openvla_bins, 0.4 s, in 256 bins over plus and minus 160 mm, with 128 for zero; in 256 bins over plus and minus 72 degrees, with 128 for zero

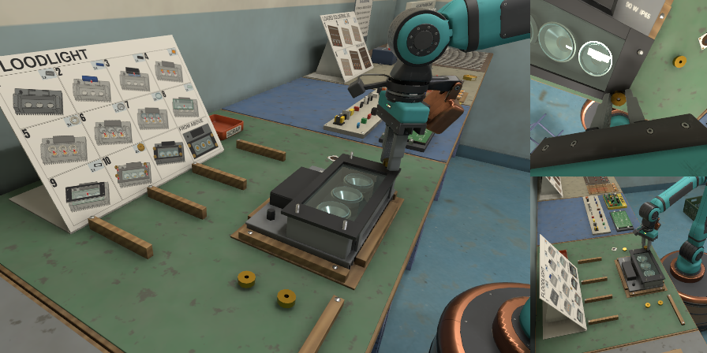R 240 -31 709, -4 88 47, -8 -47 88, 24. Camera 388, 4 -88 -47

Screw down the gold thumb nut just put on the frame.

128 128 128 129 96 111 85
